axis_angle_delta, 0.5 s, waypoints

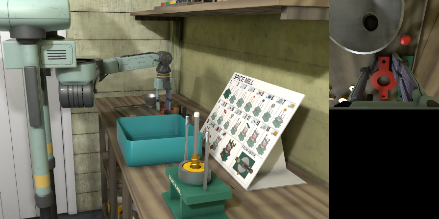R 659 440 30, 0 0 -100, 99 17 0, 42. Base. Camera 194 -1147 448, 28 93 -25, 96 -28 1

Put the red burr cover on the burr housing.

position: 0.0 0.0 -0.3; gripper: 1.6
base: 0.0 0.0 0.0
